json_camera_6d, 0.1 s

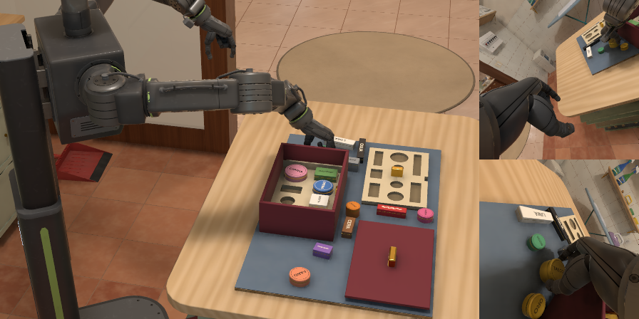R 214 -4 2106, 3 93 36, 100 -6 6, 24, tips 13 14 104, 13 63 105, 6 37 60, -9 33 54, -18 33 48. L -52 -295 2239, 2 84 54, -99 8 -9, 32, tips 13 -8 104, 12 -70 106, 5 -37 62, -9 -34 55, -18 -33 50. Base. Camera 1180, -2 -84 -54
{"right": {"position": [0.214, -0.004, 2.106], "rotation": [-0.074, -0.355, 0.932, 0.997, -0.055, 0.058], "gripper": 0.024, "thumb": [0.013, 0.014, 0.104], "index": [0.013, 0.063, 0.105], "middle": [0.006, 0.037, 0.060], "ring": [-0.009, 0.033, 0.054], "little": [-0.018, 0.033, 0.048]}, "left": {"position": [-0.052, -0.295, 2.239], "rotation": [0.124, 0.537, -0.835, -0.992, 0.082, -0.094], "gripper": 0.032, "thumb": [0.013, -0.008, 0.104], "index": [0.012, -0.070, 0.106], "middle": [0.005, -0.037, 0.062], "ring": [-0.009, -0.034, 0.055], "little": [-0.018, -0.033, 0.050]}, "base": [0.000, 0.000, 0.000]}

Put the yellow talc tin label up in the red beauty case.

{"right": {"position": [0.214, -0.012, 2.101], "rotation": [-0.074, -0.354, 0.932, 0.997, -0.056, 0.058], "gripper": 0.009, "thumb": [0.014, 0.027, 0.102], "index": [0.014, 0.051, 0.103], "middle": [0.006, 0.037, 0.058], "ring": [-0.009, 0.033, 0.052], "little": [-0.017, 0.033, 0.047]}, "left": {"position": [-0.052, -0.295, 2.239], "rotation": [0.124, 0.537, -0.834, -0.992, 0.082, -0.095], "gripper": 0.032, "thumb": [0.012, -0.008, 0.104], "index": [0.012, -0.070, 0.106], "middle": [0.005, -0.037, 0.062], "ring": [-0.009, -0.034, 0.054], "little": [-0.017, -0.033, 0.050]}, "base": [0.000, 0.000, 0.000]}
